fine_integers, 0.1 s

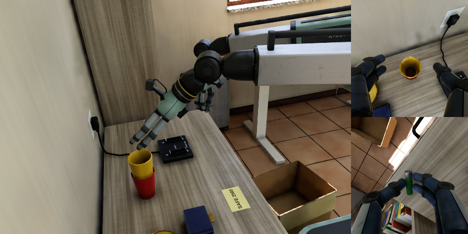R 557 -484 65, 1 0 -100, 75 66 0, 9, tips 0 -14 145, 12 12 146, -12 12 146. L 830 -129 227, 68 -23 -69, -36 -93 -6, 89, tips 0 54 146, 12 -52 147, -12 -53 147. Camera 839 503 621, -13 -86 -50, -97 20 -9
55733,-48410,6506,12844,28595,29,939,0,-1445,14511,1152,1203,14636,-1151,1205,14611,82980,-12860,22741,27533,-5520,11834,8928,0,5386,14572,1151,-5246,14656,-1152,-5258,14686

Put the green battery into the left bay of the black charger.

58701,-44784,7103,18748,25152,71,0,0,-573,14180,1151,608,14434,-1151,723,14420,82979,-12872,22721,27529,-5513,11822,8981,0,5382,14566,1151,-5268,14653,-1151,-5280,14680
